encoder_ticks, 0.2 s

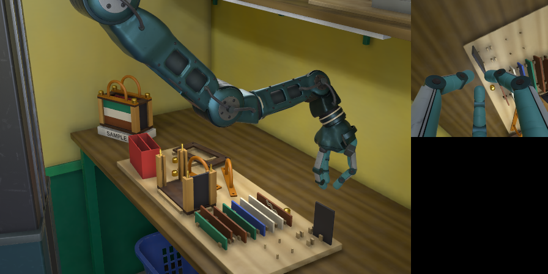R joints -19 37 58 -32 -76 -125, 593 120 187, -7 -3 -100, -82 56 4, 20, tips 0 -19 153, 16 9 153, -16 9 153. Torso joints 825. Base. Camera 69 -985 813, 18 90 -39, 98 -19 -1
1827,2474,2711,1680,1182,624,20,0,-19,153,16,9,153,-16,9,153,825,0,0,2048

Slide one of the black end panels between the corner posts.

1826,2474,2695,1673,1197,639,20,0,-19,153,15,9,153,-16,9,153,825,0,0,2048
